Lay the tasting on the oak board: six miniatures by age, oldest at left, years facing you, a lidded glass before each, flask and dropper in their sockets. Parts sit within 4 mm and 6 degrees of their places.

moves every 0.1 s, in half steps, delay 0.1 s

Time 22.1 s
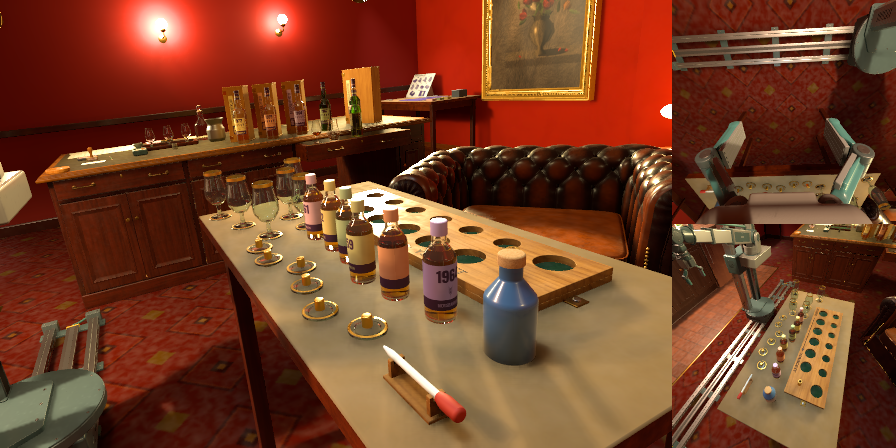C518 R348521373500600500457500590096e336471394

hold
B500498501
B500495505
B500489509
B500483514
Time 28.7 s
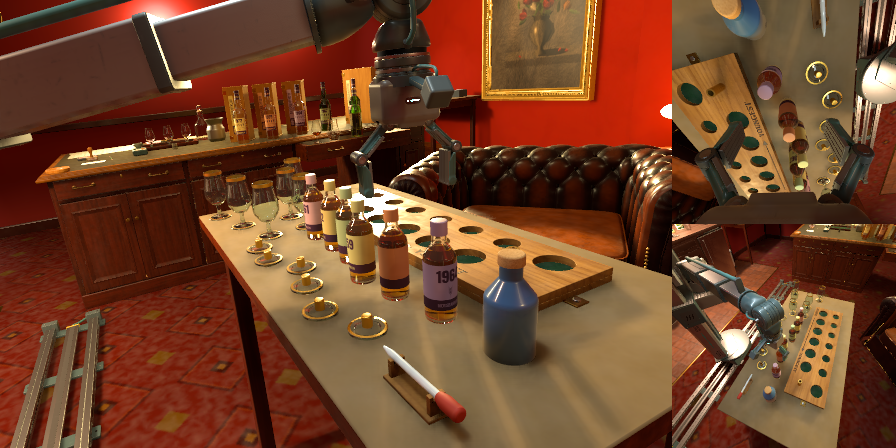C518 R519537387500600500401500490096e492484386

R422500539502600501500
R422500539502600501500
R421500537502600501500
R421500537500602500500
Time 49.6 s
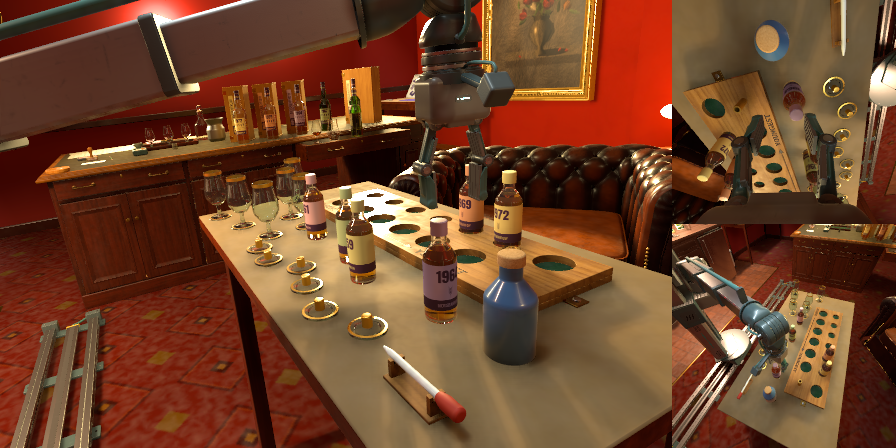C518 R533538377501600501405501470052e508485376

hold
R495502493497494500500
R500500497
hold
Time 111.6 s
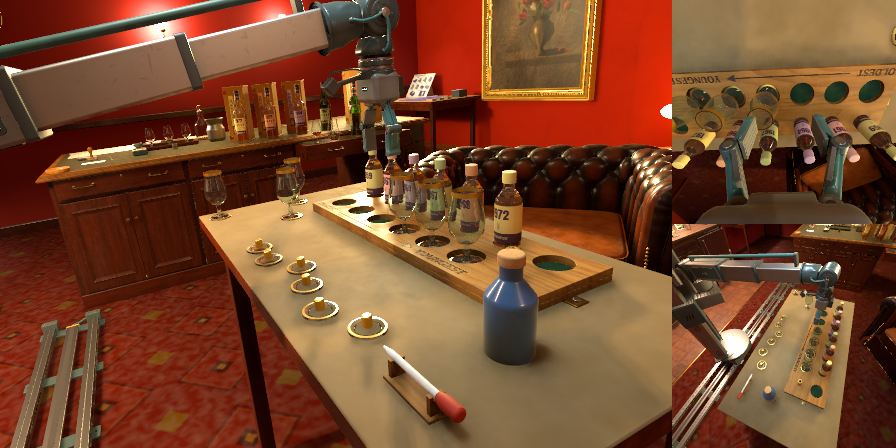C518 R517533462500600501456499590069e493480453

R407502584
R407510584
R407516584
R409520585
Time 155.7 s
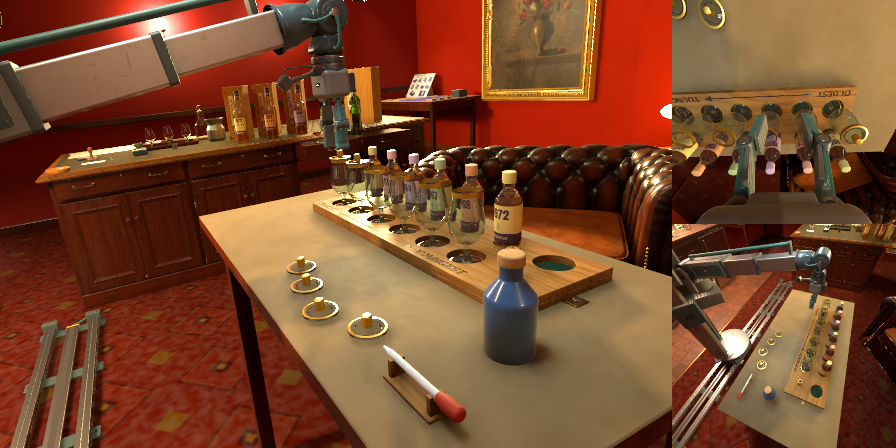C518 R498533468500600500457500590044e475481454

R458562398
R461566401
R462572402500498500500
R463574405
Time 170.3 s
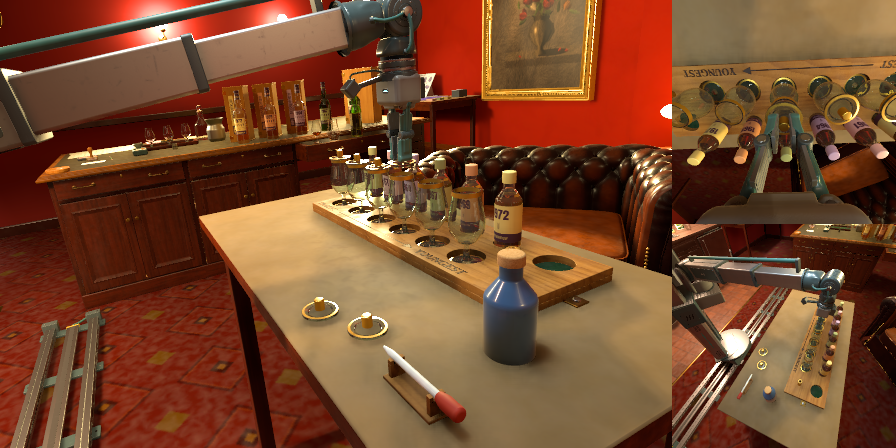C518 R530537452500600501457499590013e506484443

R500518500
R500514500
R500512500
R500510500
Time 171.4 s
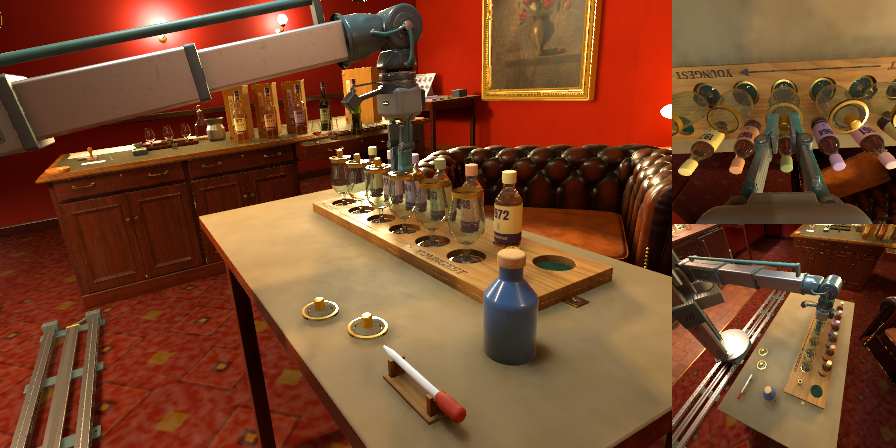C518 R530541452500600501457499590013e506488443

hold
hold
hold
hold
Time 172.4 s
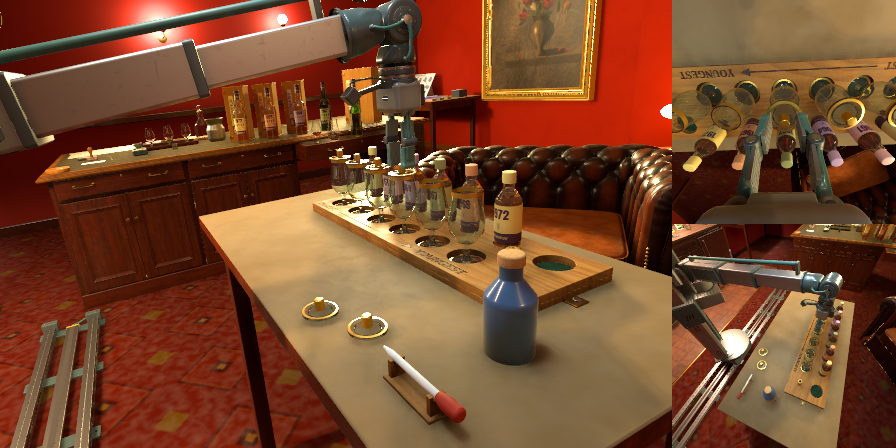C518 R529537450500600501457499590034e506483442

R460454421
R447474402
R440500391
R439520390
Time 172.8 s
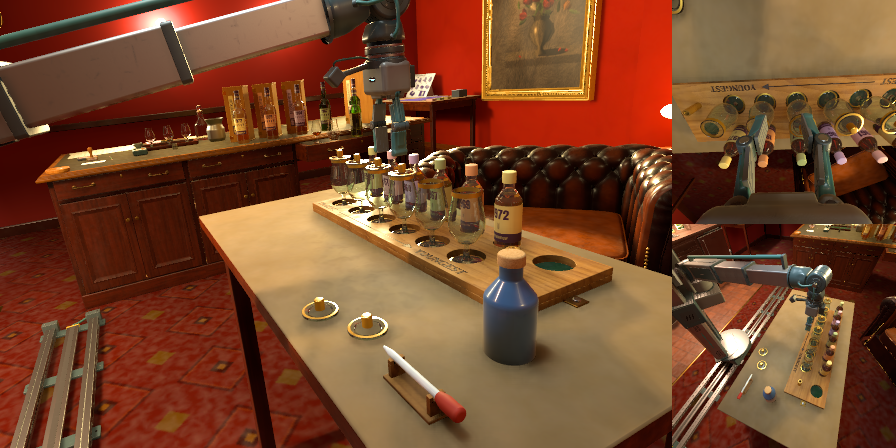C518 R521531435500600501457499590044e497479427

R439538393
R441550397
R440560401497500500500
R440566404
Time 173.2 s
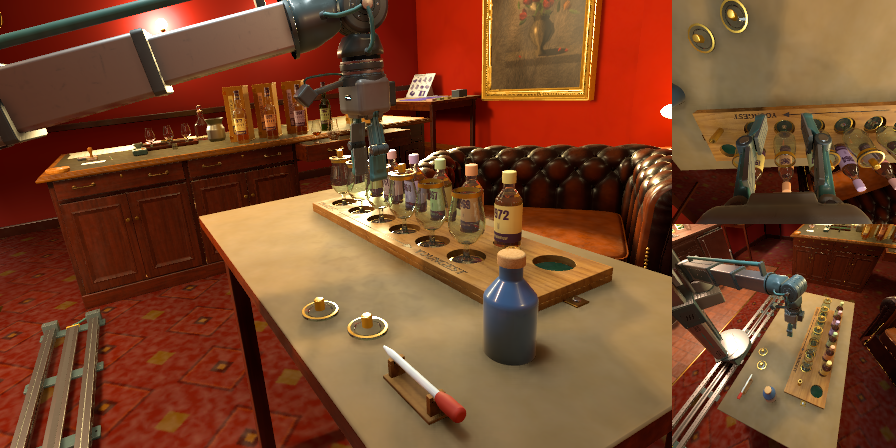C518 R510539416500600501457499590044e486486411

R442570408
R442574408
R442574411
R442574414
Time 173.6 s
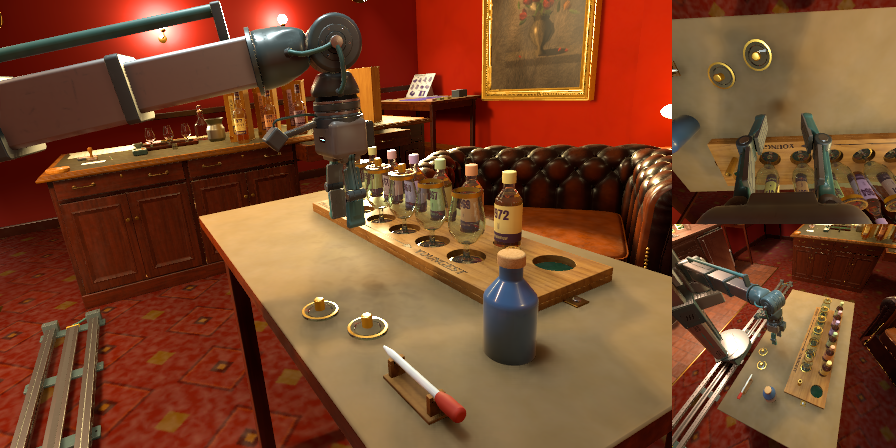C518 R500552400500600500457500590044e475497397

R448566422
R456556434
R469540453
R479526469
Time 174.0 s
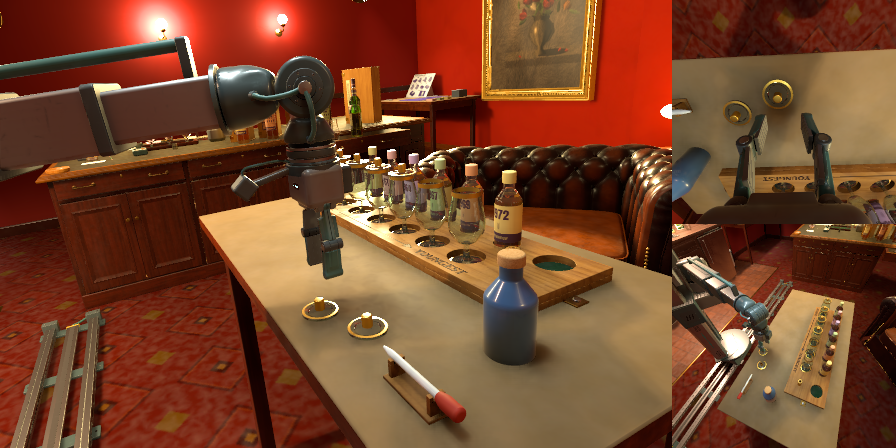C518 R492562388500600500457500590044e467506386

R490512484
hold
hold
hold
R500514500
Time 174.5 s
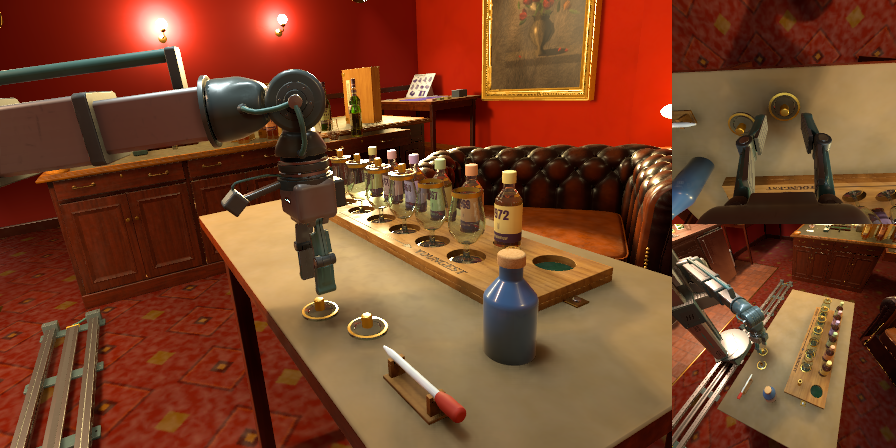C518 R490563386500600500457500590044e465508385

R498526499
R498538499
R498540499500500500486
R500532500
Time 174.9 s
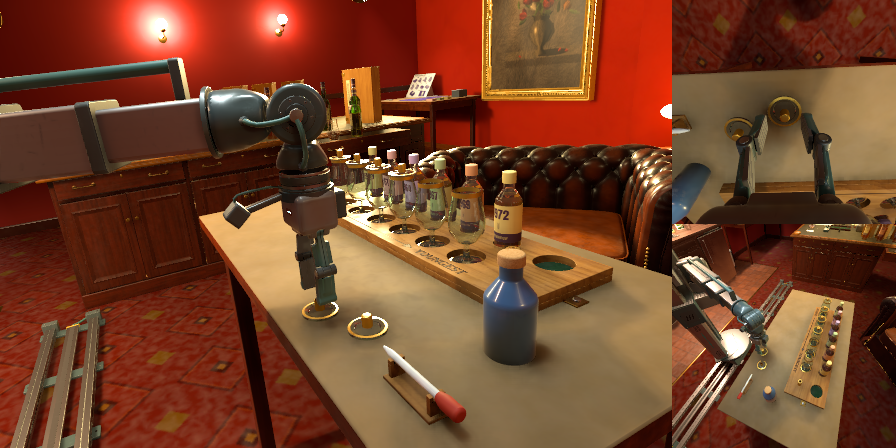C518 R490569386500600500457500590044e465512385

R500524500
hold
hold
hold
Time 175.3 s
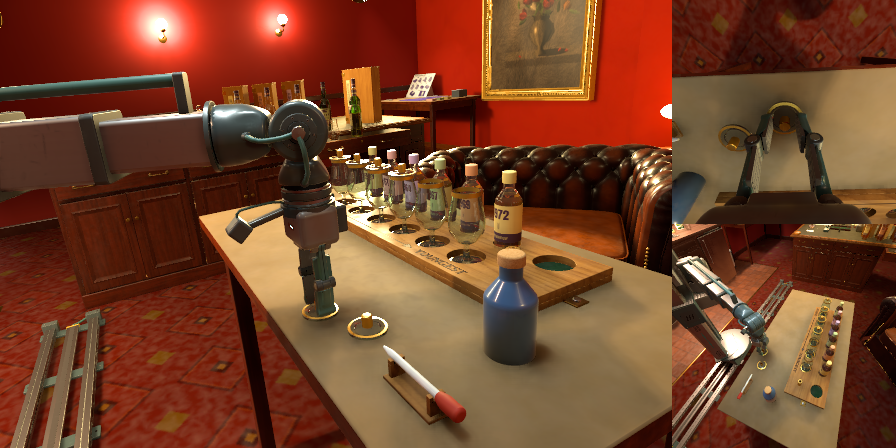C518 R490572386500600500457500590030e465515385

R500500500501500498470
hold
hold
hold
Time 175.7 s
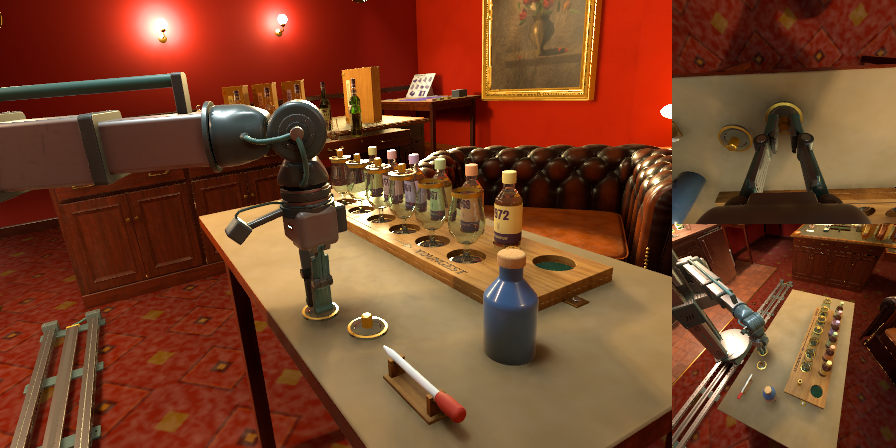C518 R490572386500600500457500590013e465515384

hold
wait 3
R500490500
R503476503
R511450509
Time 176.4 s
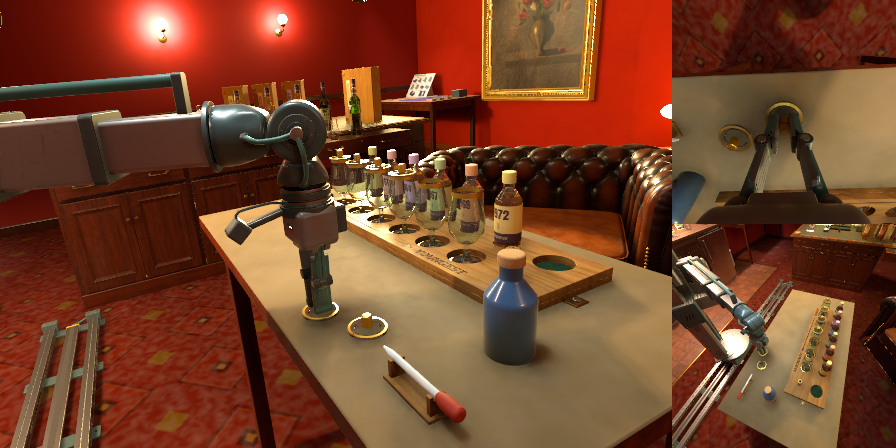C518 R490571386501600500457500590013e465513384

R520426520
R534408534
R546400547499500502500
R560400559
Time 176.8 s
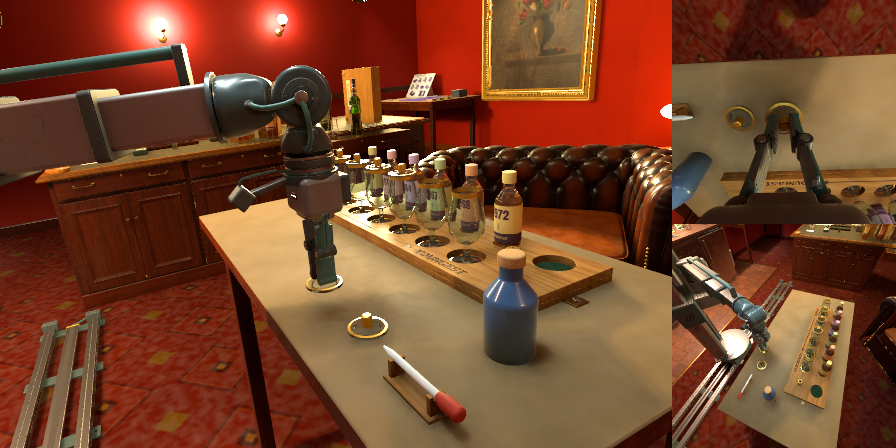C518 R494558390501600500457500590013e470501389

R569406567
R575414572
R578418575500498500500
R581424577
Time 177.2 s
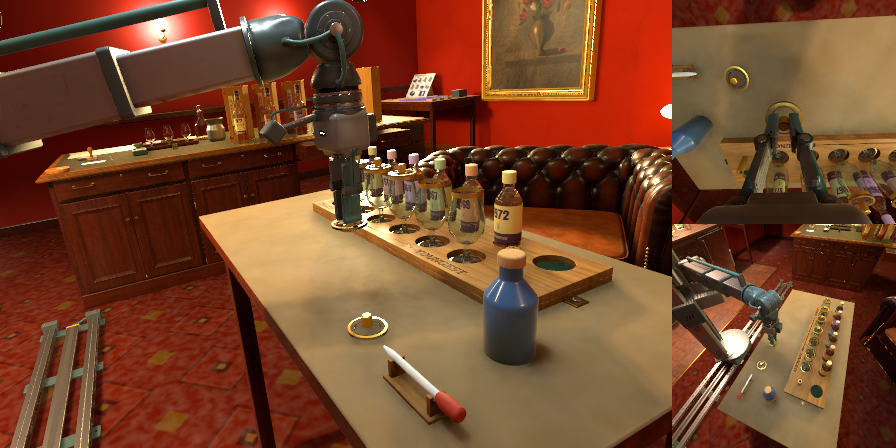C518 R506542401500600499457500590013e484487400

R582428580
R585436583
R588446585
R591468588
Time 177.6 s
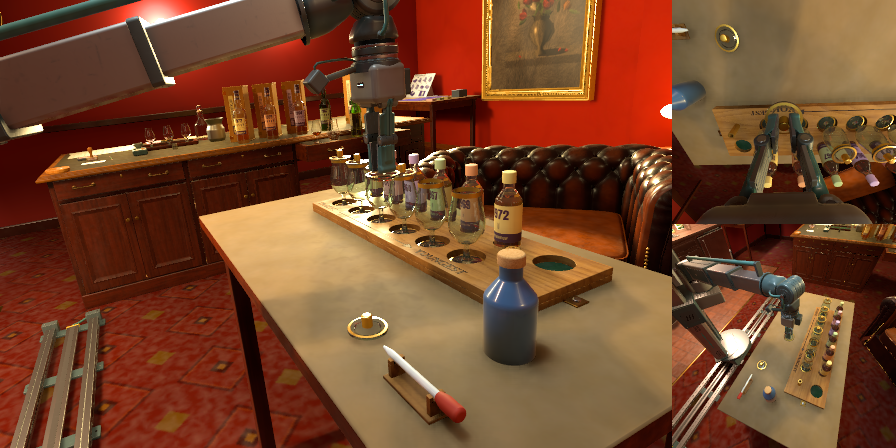C518 R521529415500600499456501590013e499477413

R589490587
R577520576
R558542558
R535546535
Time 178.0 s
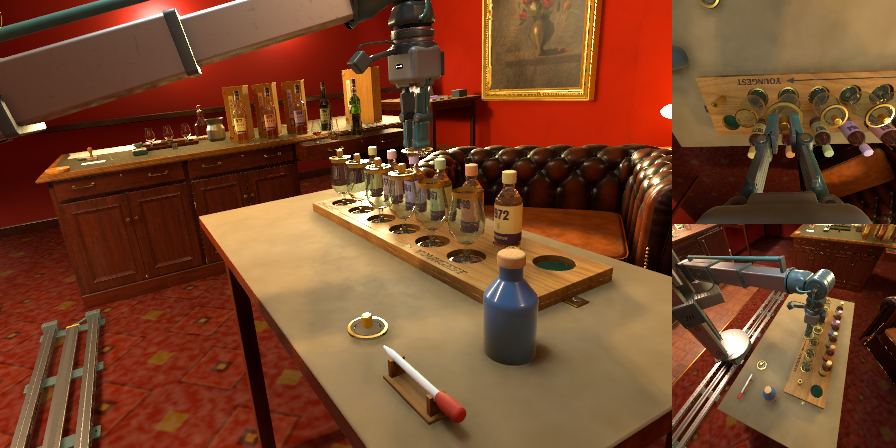C518 R536528430500600499456501590013e513477425

R517538517
R506520505
hold
R500504500
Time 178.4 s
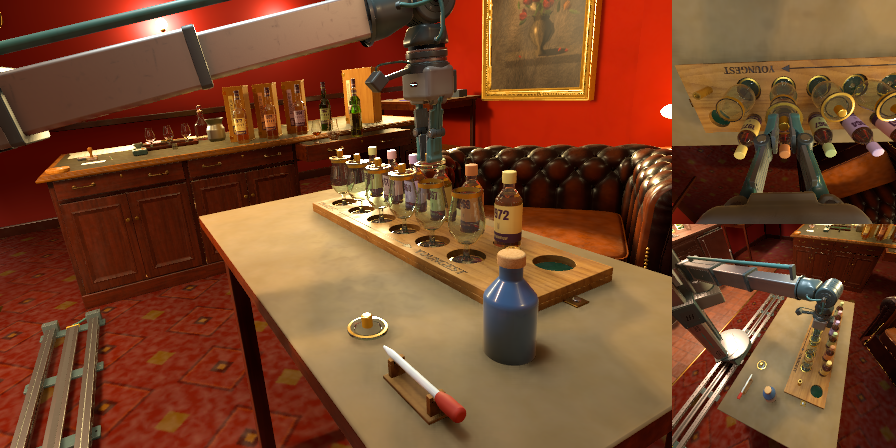C518 R539534433500600499456500590013e515482427

hold
hold
R500510497
R500520494
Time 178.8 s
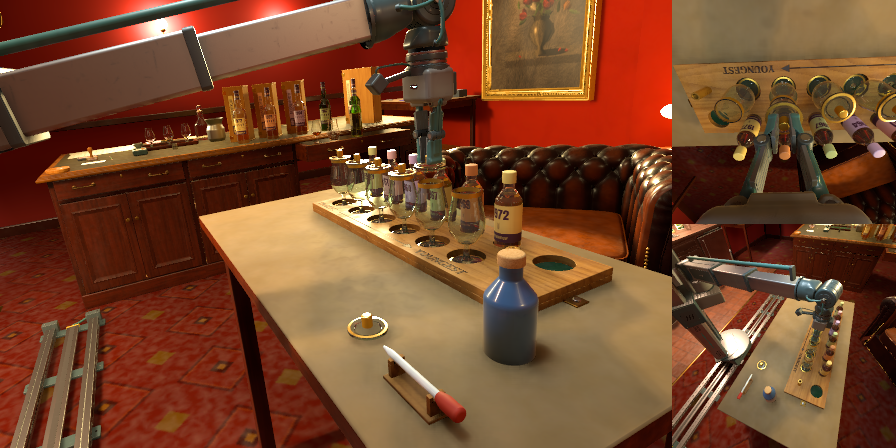C518 R539535433500600500456500590013e515482427

R501526496
R500522497
R500516500
R500512500
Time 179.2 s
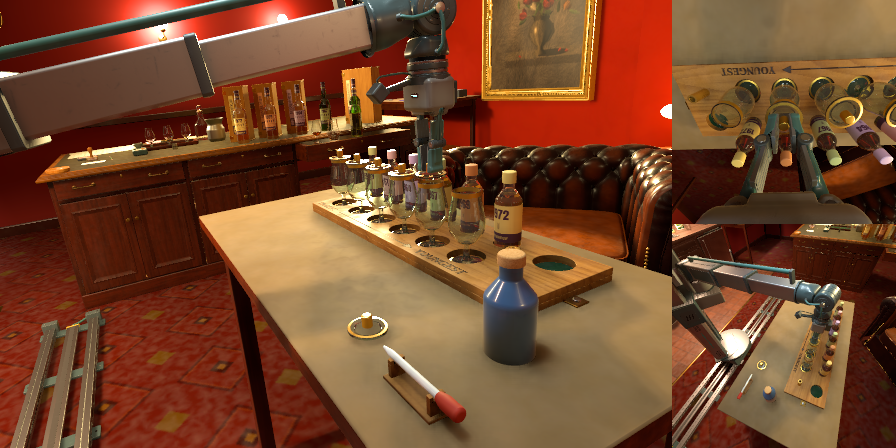C518 R539539433500600500456500590013e515486427

R500512500
R500510500
hold
hold
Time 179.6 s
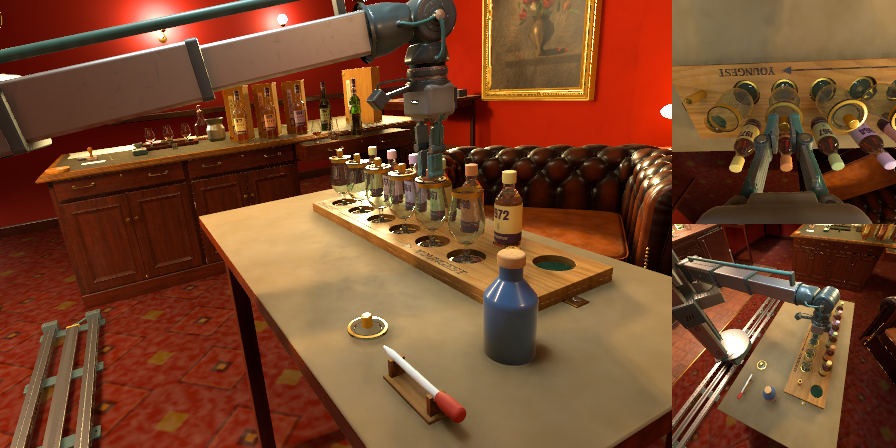C518 R539541433500600500456500590013e515487427

hold
R500502500500500500519
hold
hold
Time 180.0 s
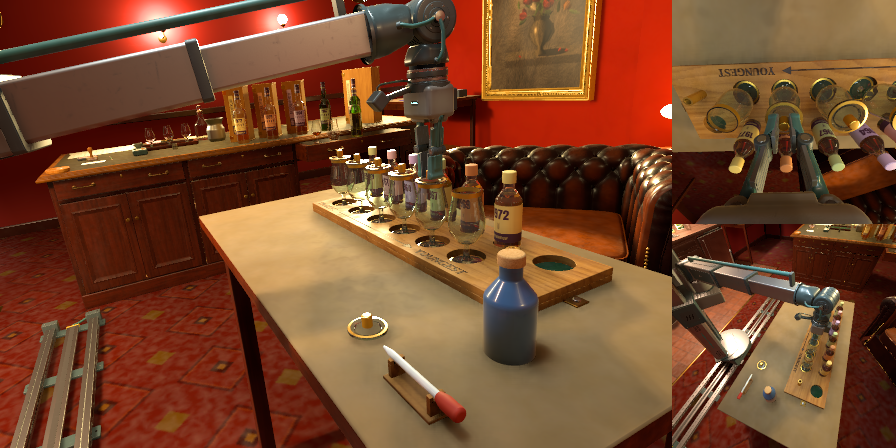C518 R539541433500600500456500590018e515488427

R500500500
hold
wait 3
R498482499
R494464492500500500512
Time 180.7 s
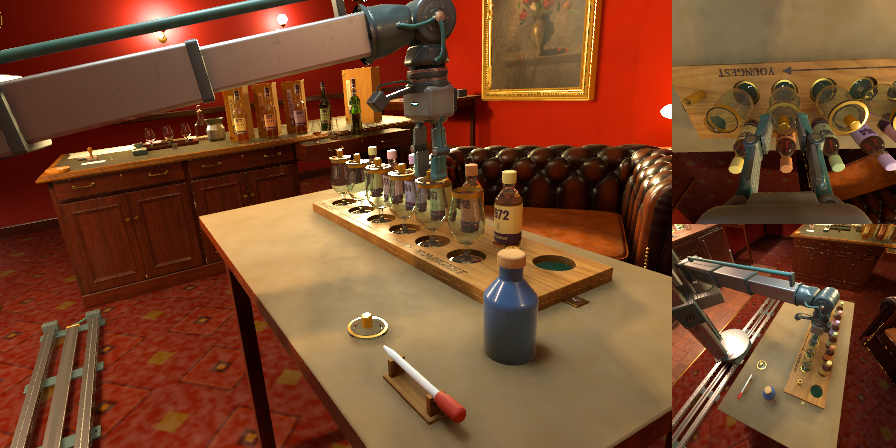C518 R539541432500600500456500590032e515487427

R482446472
R468444449
R451462422
R440488404
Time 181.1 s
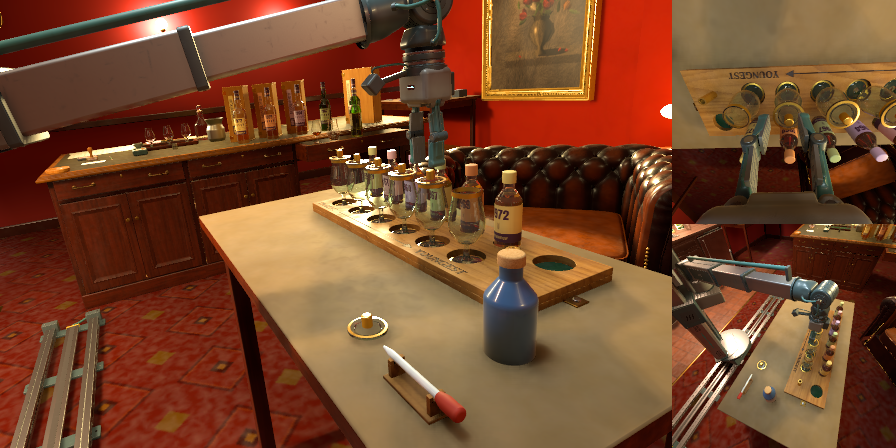C518 R535532427500600500456500590044e510479420

R435518392
R436540390
R442558393
R445568398
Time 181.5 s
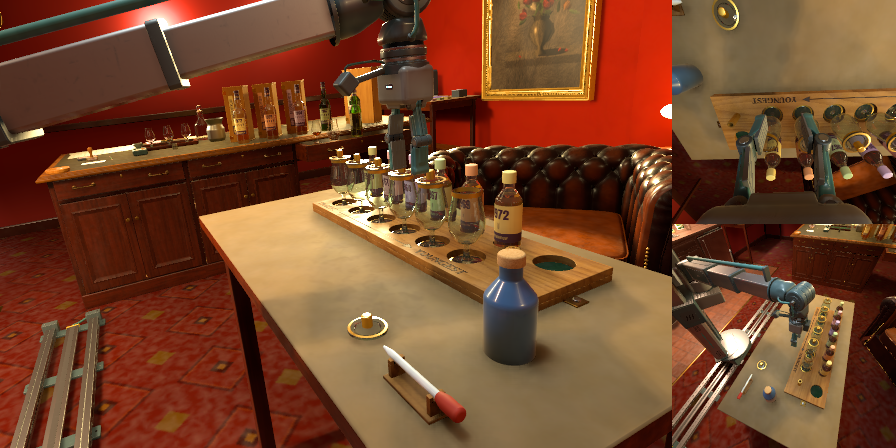C518 R524536408500600500456500590044e498484403

R448574401
R448578401500502500500
R450578402
R450578405
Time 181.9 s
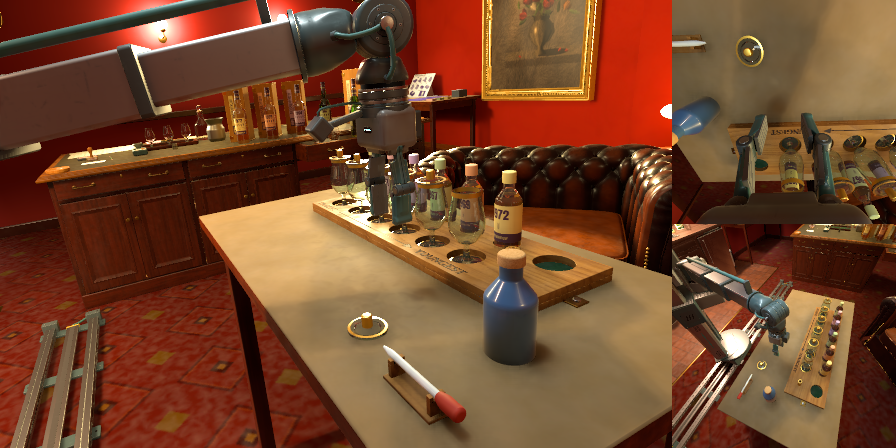C518 R515549391500600500456500590044e489496387

R455570414
R461562425
R473544445
R481530463
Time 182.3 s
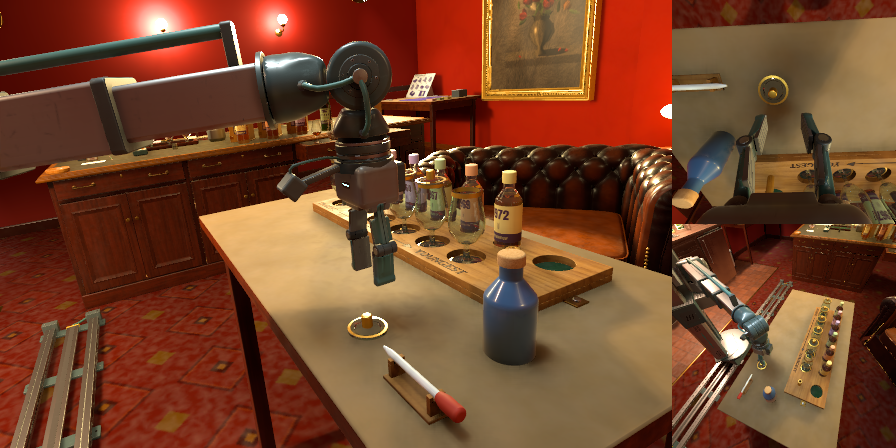C518 R507561376500600500457500590044e482506375

R490514484
R495506493
hold
hold
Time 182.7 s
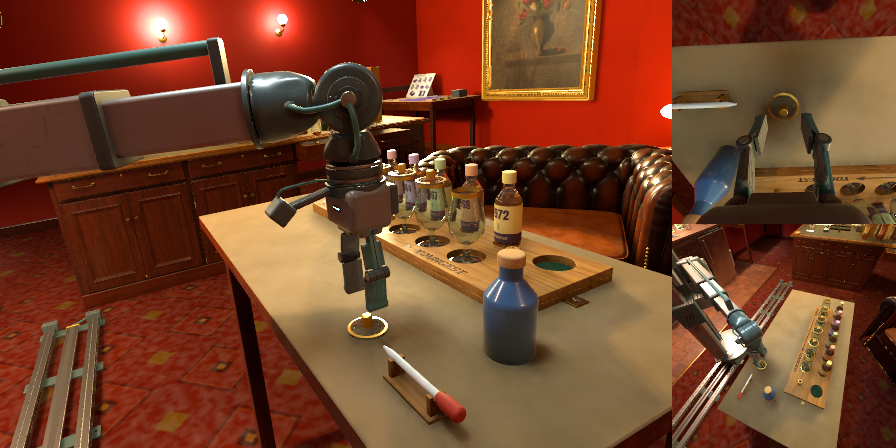C518 R506564373500600500457500590044e480508373

R500512500
R500524500
R501536498
R501538498500500503486
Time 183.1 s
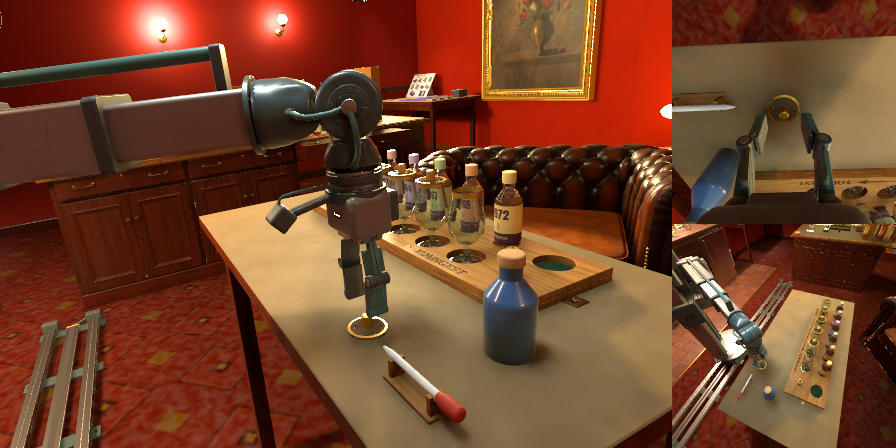C518 R506567373500600500457500590044e480511373

R500532500
R500524500
R500514500
hold
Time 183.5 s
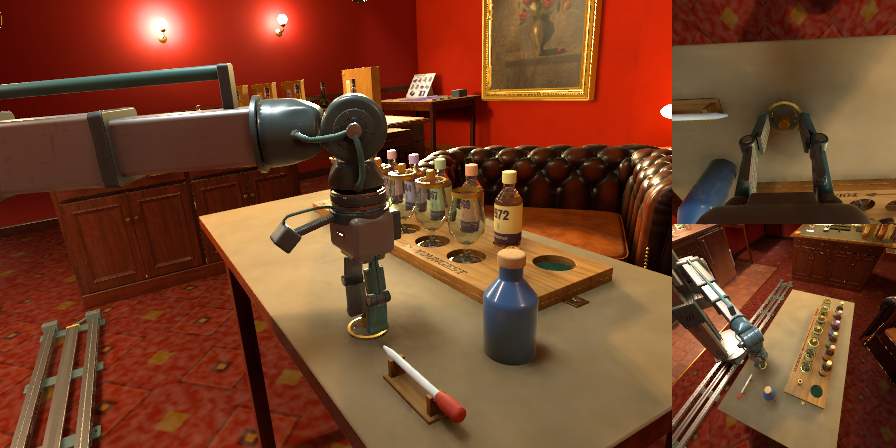C518 R506572372499600500457500590030e481515373

hold
R500500500500500500470
hold
hold
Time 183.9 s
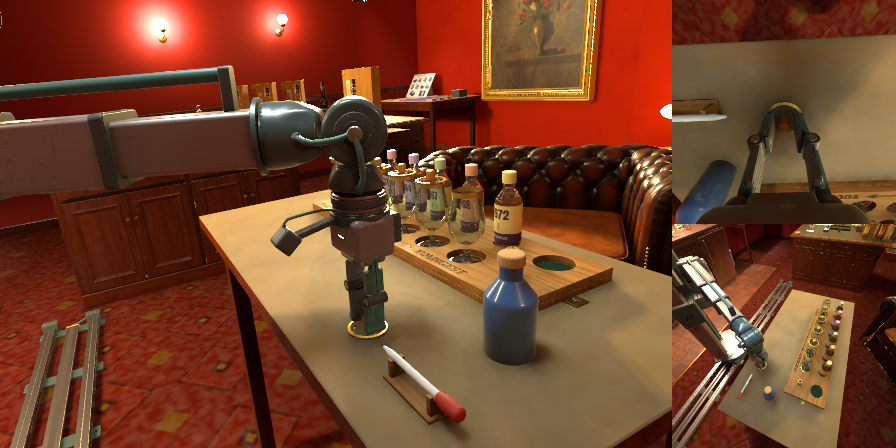C518 R506572372499600500457500590013e481515373

hold
hold
hold
R500490500
R502478501
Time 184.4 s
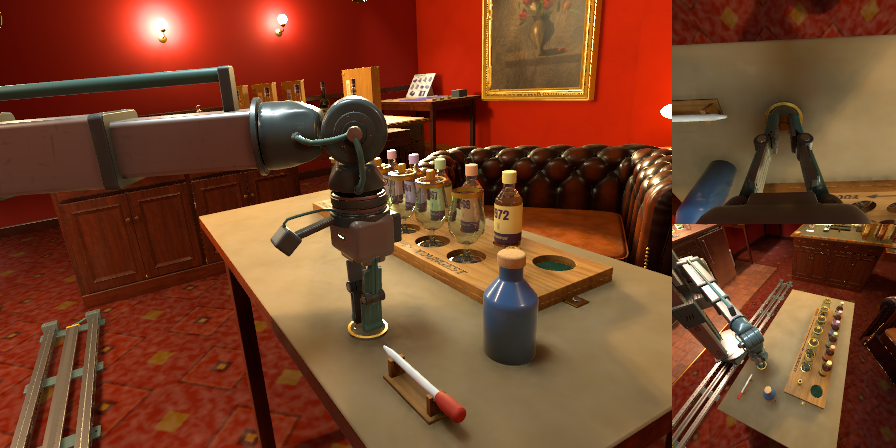C518 R506572372499600500457500590013e481515373

R505454507
R514434515
R526414525
R540402537
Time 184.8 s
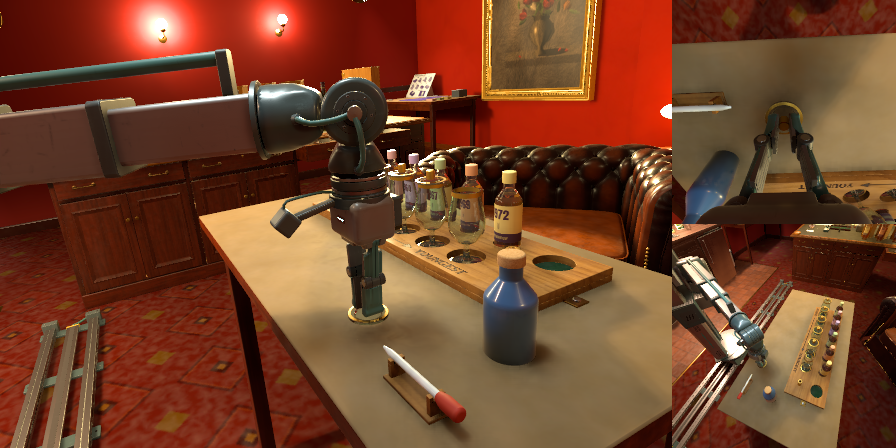C518 R507563374499600500457500590013e483506375

R551400548
R557404556
R563408562500500497500
R566414564
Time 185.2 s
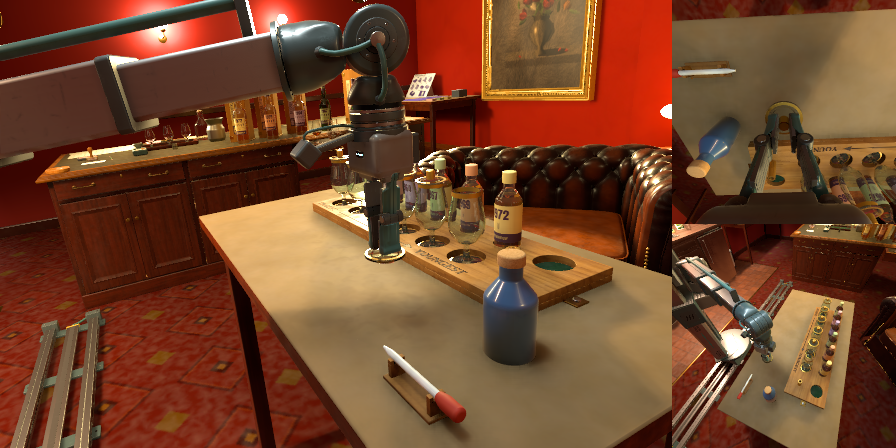C518 R516546382499600500457500590013e493491383

R571420568
R575424569
R578434575
R581444577
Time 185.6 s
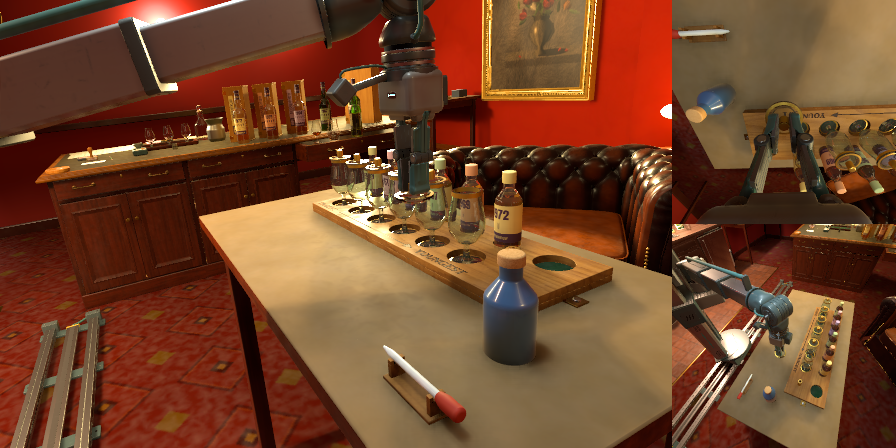C518 R528532394500600500457500590013e506478394

R583470581
R583494579
R569522567
R553538548
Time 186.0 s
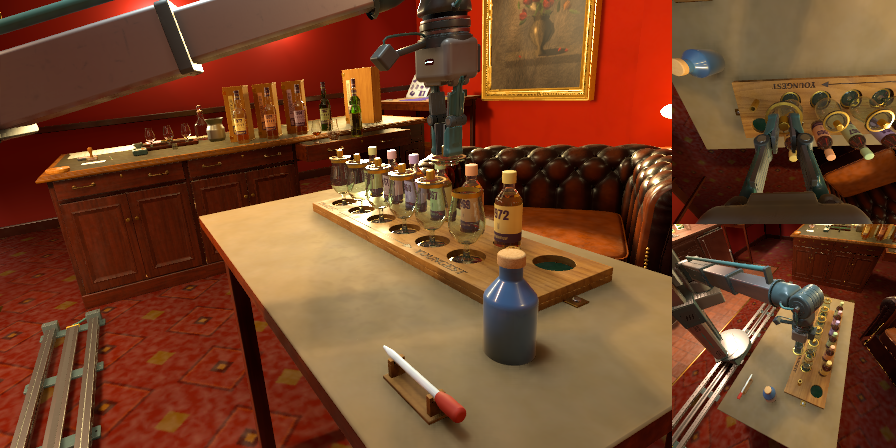C518 R543527408500600500457500590013e520476406

R531542529
R514534515
hold
R500508500
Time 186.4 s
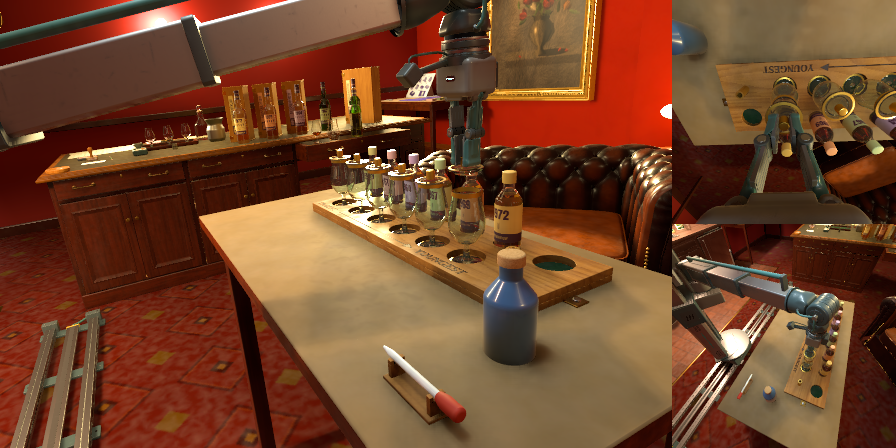C518 R548534413500600500457500590013e524481409

hold
hold
hold
R502512501
R503522500
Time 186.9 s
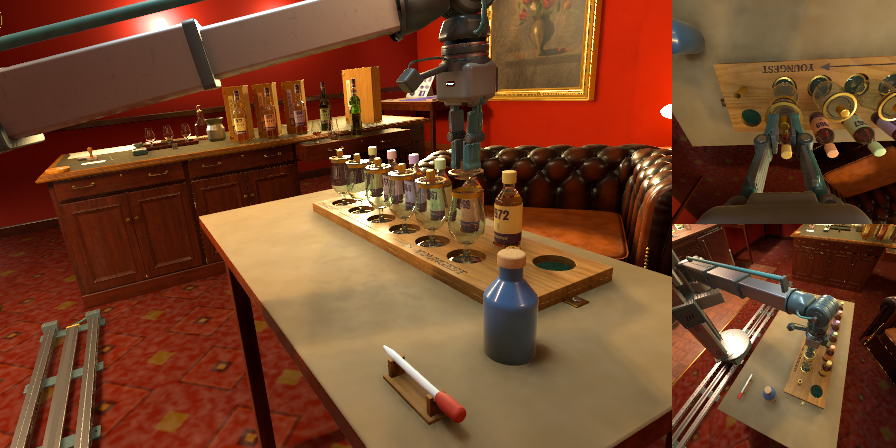C518 R548534413500600500457500590013e524482409

R503528500
R501524498
R500518500
R500514500
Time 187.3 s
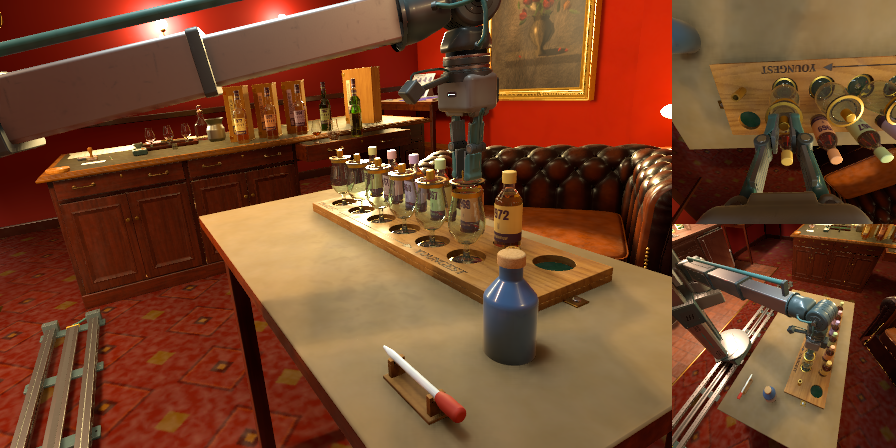C518 R548539413500600500457500590013e524486409

R500512500
R500510500
hold
hold
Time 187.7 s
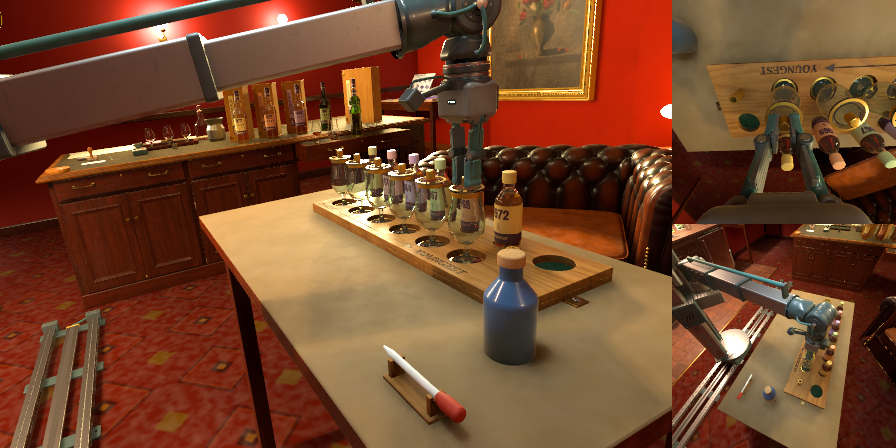C518 R548541413500600500457500590013e524487409

hold
R500502500500500500519
hold
hold
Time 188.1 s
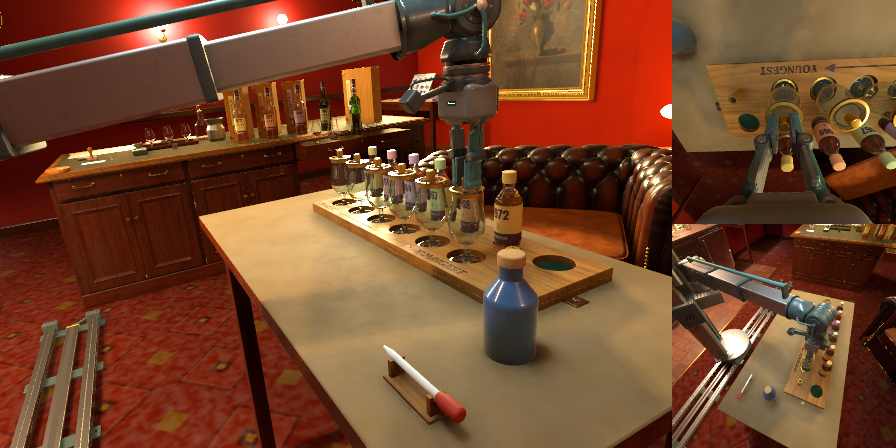C518 R548541413500600500457500590018e524487409

R500500500
hold
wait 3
R500484497
R501468493500500500526
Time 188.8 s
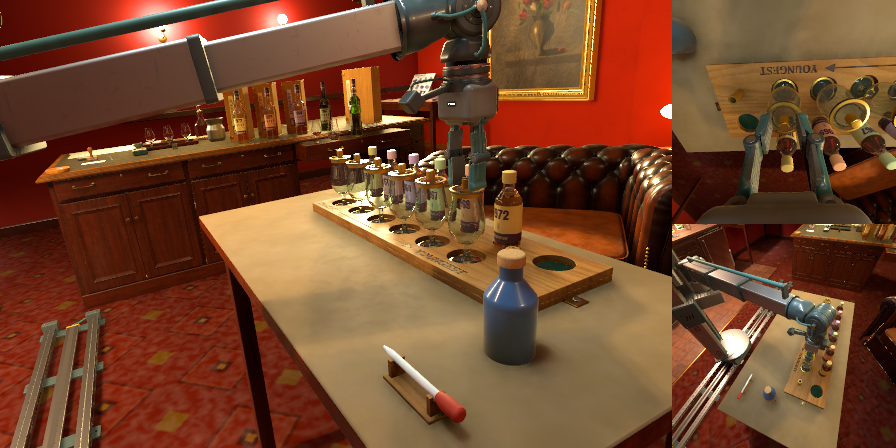C518 R548541413500600500457500590032e524487409

R501446474
R499436452
R498442422
R496460400
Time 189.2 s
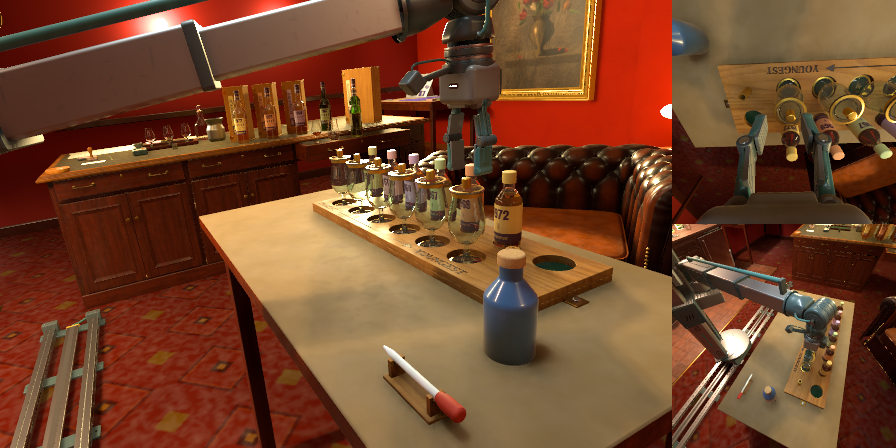C518 R548532408500600500457500590056e524478403

R496484384
R493504379
R490522379
R488536382
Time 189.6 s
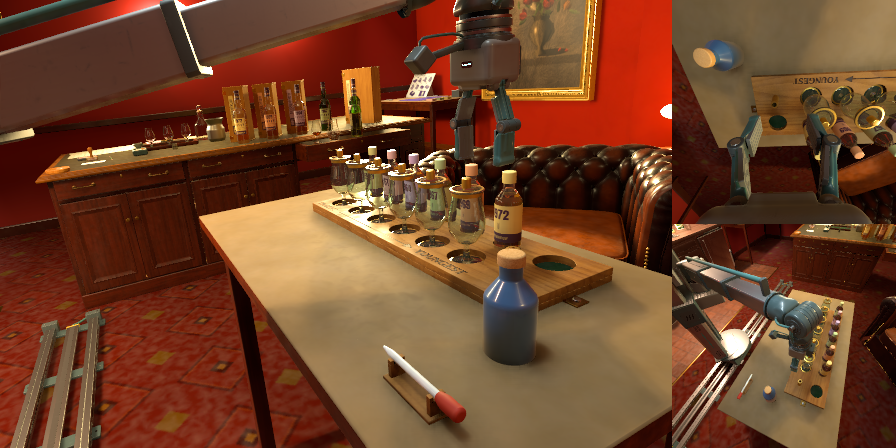C518 R548529388500600500457500590058e523478384

R488542385
R487544389
R488542400
R489536417
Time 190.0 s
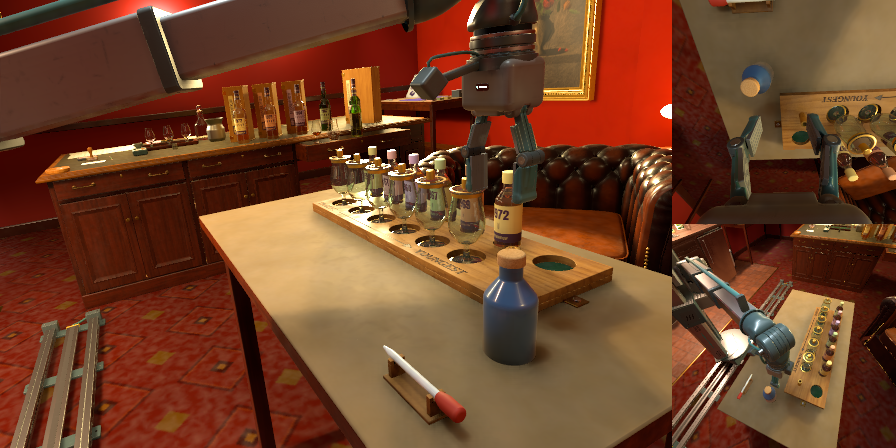C518 R545537368500600500457500590058e520484367

R493524444
R494514464
R497508482
hold
